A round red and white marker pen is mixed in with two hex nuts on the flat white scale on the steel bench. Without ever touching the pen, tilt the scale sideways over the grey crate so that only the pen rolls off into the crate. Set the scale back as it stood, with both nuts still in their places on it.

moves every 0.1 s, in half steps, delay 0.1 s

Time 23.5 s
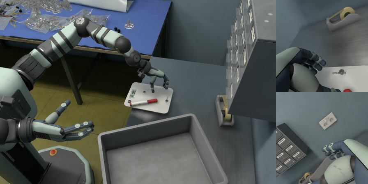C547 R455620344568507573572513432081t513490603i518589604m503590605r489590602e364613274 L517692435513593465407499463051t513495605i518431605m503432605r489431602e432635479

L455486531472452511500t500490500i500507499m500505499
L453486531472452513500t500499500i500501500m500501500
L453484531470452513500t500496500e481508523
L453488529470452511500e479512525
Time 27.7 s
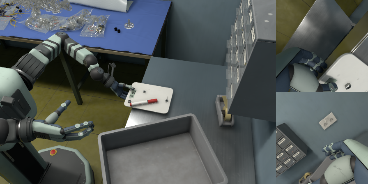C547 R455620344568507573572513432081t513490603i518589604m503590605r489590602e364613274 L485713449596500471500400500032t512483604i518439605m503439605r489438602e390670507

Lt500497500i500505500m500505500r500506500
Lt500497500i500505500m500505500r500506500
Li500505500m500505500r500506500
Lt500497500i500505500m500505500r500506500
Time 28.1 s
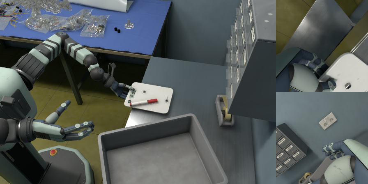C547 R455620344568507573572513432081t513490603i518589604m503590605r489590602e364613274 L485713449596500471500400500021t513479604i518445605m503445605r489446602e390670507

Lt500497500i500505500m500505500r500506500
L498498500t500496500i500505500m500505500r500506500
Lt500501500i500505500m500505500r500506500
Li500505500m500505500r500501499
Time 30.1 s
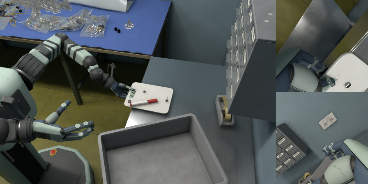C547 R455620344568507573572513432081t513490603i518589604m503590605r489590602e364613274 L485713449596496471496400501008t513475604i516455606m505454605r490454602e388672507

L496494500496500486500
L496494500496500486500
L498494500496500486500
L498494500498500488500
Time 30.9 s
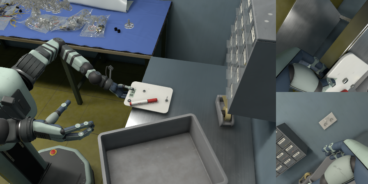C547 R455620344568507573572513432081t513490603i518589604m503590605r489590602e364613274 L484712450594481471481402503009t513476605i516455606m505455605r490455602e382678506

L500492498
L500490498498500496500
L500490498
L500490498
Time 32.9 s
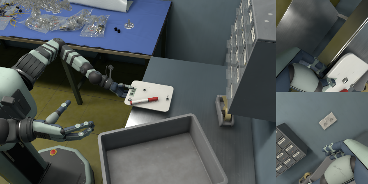C547 R455620344568507573572513432081t513490603i518589604m503590605r489590602e364613274 L485710449593479472479402504009t513476605i516455606m505454605r490455602e382678506

L508458496500504498500
L508450496
L510440492500504496500
L514432488498504496500
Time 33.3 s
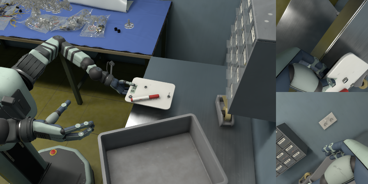C547 R455620344568507573572513432081t513490603i518589604m503590605r489590602e364613274 L487703449593479469480402504009t513476605i516455606m505454605r490455602e384675506

L515428480498506496500
L515424474500506496500
L513424466500506496500
L511426456498508496500
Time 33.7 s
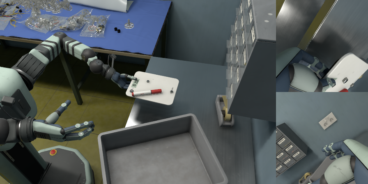C547 R455620344568507573572513432081t513490603i518589604m503590605r489590602e364613274 L490689445592479466479402504009t513476605i516455606m505454605r490455602e389669507

L510430444498508496500
L506438434496508496500
L502446426496508498500
L500458420496508498500
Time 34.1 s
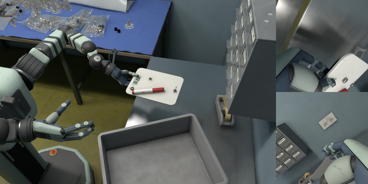C547 R455620344568507573572513432081t513490603i518589604m503590605r489590602e364613274 L492676435589478461479402505009t513476605i516455606m505454605r490455602e401657505

L496466418496506498500
L494476418496506498500
L492482418496508498500
L490488420496508498500
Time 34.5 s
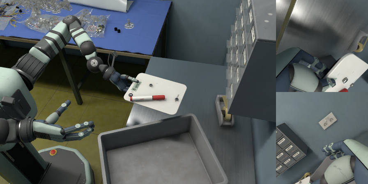C547 R455620344568507573572513432081t513490603i518589604m503590605r489590602e364613274 L492669418588479457480402508009t513476605i516455606m505454605r490455602e414641497

L490492426498506498500
L490494430498506496500
L490494438496506496500
L490496444496506498500
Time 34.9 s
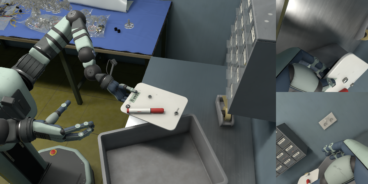C547 R455620344568507573572513432081t513490603i518589604m503590605r489590602e364613274 L491668402585478453480402509009t513476605i516455606m505454605r490455602e424630485

L491496452
L491496460498504498500
L493496472t503466484i499519490r500503499
L495494482
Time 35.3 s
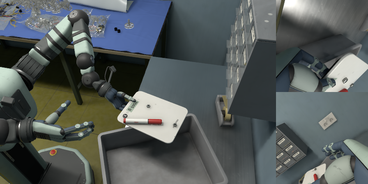C547 R455620344568507573572513432081t513490603i518589604m503590605r489590602e364613274 L489668391584478450481402510009t513476605i516455606m505454605r490455602e430624476

L496494490
Li498516493
hold
hold
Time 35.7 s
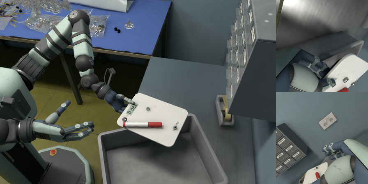C547 R455620344568507573572513432081t513490603i518589604m503590605r489590602e364613274 L489668389584478450481402511009t513476605i518455605m505454605r490454602e431623473

Li499519490r500504498
hold
hold
Li498517492
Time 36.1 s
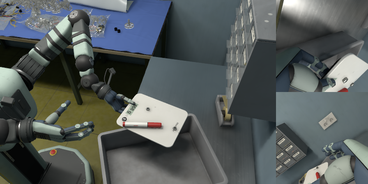C547 R455620344568507573572513432081t513490603i518589604m503590605r489590602e364613274 L489668389584478450481402511009t513476605i518455605m505454605r490455602e431623473

L496494500
hold
Li497515493m499512494
L498496500500502498500
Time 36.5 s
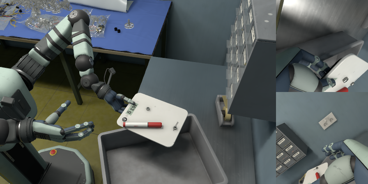C547 R455620344568507573572513432081t513490603i518589604m503590605r489590602e364613274 L489668389584478450481402511009t513476605i520455605m506454605r489454602e431623473

L496494500500504498500
L496490502502506500500t504466484i499519491m497514493
L496486502508504498500i500520490m497515492
L498484502514502496500
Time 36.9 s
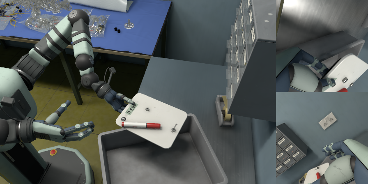C547 R455620344568507573572513432081t513490603i518589604m503590605r489590602e364613274 L488668389582480447482402509009t513476604i517455605m507454605r489454602e430623474

L498482500518500497500i498517492m499512494
L498482500518500497500i498518491m499510495
L498486500514500496500
L498490500510500496500i497515493m498512494
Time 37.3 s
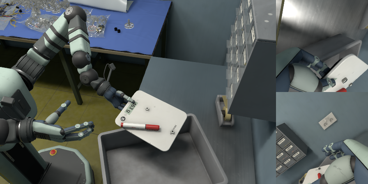C547 R455620344568507573572513432081t513490603i518589604m503590605r489590602e364613274 L488665389582487444481402496009t513476605i519455606m506454605r489454602e428617471

Lm501508497
Lm502506498r501503499
Li495512495
Lm502508496
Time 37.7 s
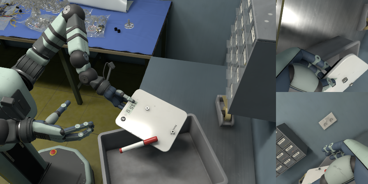C547 R455620344568507573572513432081t513490603i518589604m503590605r489590602e364613274 L489665389582489443481402491009t513476605i522455605m502453606r489454602e428615469

Li495514494m502509496
Lt503468484i497520490m502510495
hold
Lm501512494
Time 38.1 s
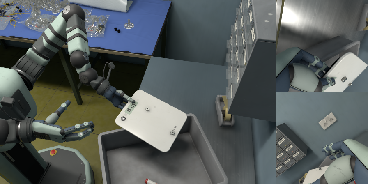C547 R455620344568507573572513432081t513490603i518589604m503590605r489590602e364613274 L489665389582489444481402491009t514474604i519453606m503452606r490453602e428615469

hold
hold
L496500500492500498500i498521490m501511495
L496506500484498498500
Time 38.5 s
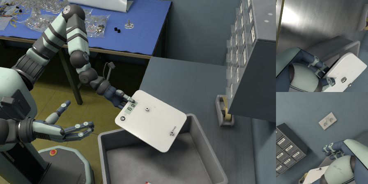C547 R455620344568507573572513432081t513490603i518589604m503590605r489590602e364613274 L489665389582489444481402491009t514474604i518453606m502453606r490454602e428615469

L498510506480498497500
L500510512480498497500t502468484m502509496
L499508526478496495500
L501508540478494495500
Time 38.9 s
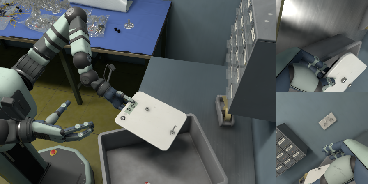C547 R455620344568507573572513432081t513490603i518589604m503590605r489590602e364613274 L489667390583483446481402501009t513474604i518453606m501453606r490454602e429620473

L502504556484494498500i498520490m502511495
L504500566492494498500
L506496576496492496500
L505500586498492498500
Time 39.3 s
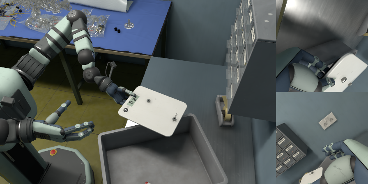C547 R455620344568507573572513432081t513490603i518589604m503590605r489590602e364613274 L490668401585477452480403510009t513475604i518453606m501453606r490454602e424630486

L505506594498490498500
L503512598498490498500
L499524598498488498500
L497536596500488498500
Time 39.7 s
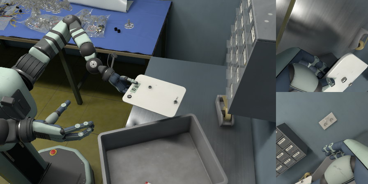C547 R455620344568507573572513432081t513490603i518589604m503590605r489590602e364613274 L491670421588477458479403509009t513475604i518453606m501453606r490454602e411644500

L491552588500488498500
L488566576498490496500
L482576559498490496500e432570508
L479582545500490498500e444550502
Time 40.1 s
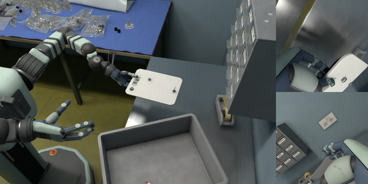C547 R455620344568507573572513432081t513490603i518589604m503590605r489590602e364613274 L491681440591477465478403508009t512475604i518453606m501453606r490454602e395665506

L477580529500490498500e458536501
L477576517498492498500e470530497
L480566511498494496500e482524495
L482554505498494496500e490520496
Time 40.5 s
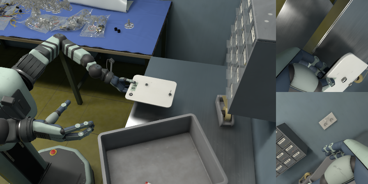C547 R455620344568507573572513432081t513490603i518589604m503590605r489590602e364613274 L487699447593478471478403506009t513475604i518453606m501453606r490454602e386673507

L486534502m503512494r500504499e496516496
L492516498e498510498
L496508498e502506498
L496510500e502508496
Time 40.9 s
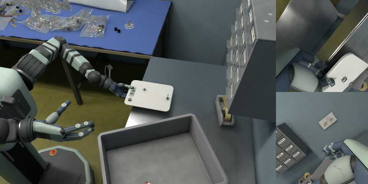C547 R455620344568507573572513432081t513490603i518589604m503590605r489590602e364613274 L485708448594477474478403505009t513475604i518453606m503453606r489453602e384676506

L496512500500498500500e502506498
L496510500500498502500e506502498
L496504500502500508500e514486500
L498500498504500514500e520474505
